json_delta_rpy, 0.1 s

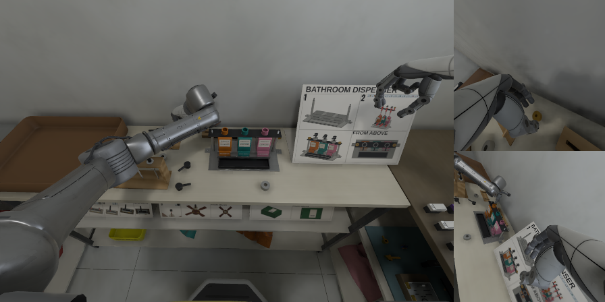R 549 -415 327, 0 0 -100, 82 57 0, 36, tips 14 24 134, 26 77 136, 7 77 135, -11 43 71. L 763 188 38, 0 0 -100, -51 -86 0, 37, tips 14 -24 134, 26 -77 135, 7 -77 135, -11 -43 71. Base. Head 1 51. Camera 132 -1 652, 63 1 -78, 2 -100 0

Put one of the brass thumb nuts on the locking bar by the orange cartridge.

{"left": {"position": {"x": -0.4, "y": -0.6, "z": -5.0}}}
